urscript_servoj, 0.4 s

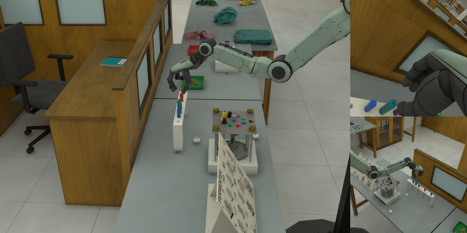R joints 33 34 70 2 -63 -3, 713 -378 283, 6 -3 -100, 86 -50 7, 32, tips 20 31 148, 31 82 150, 8 82 150, -13 49 80. Torso joints 837. Base. Camera 876 1443 1151, -7 -87 -49, -100 9 -3
servoj([0.5737, 0.5937, 1.2245, 0.0348, -1.1027, -0.0468])
rq_move(184)
set_thumb([0.020, 0.031, 0.148])
set_index([0.031, 0.082, 0.150])
set_middle([0.008, 0.082, 0.150])
set_ring([-0.013, 0.049, 0.080])
set_torso([0.837])
set_base([0.000, 0.000, 0.0000])

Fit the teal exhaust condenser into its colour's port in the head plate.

servoj([0.5733, 0.5838, 1.1889, 0.0354, -1.0539, -0.0493])
set_thumb([0.020, 0.030, 0.149])
set_base([0.000, 0.000, -0.0001])
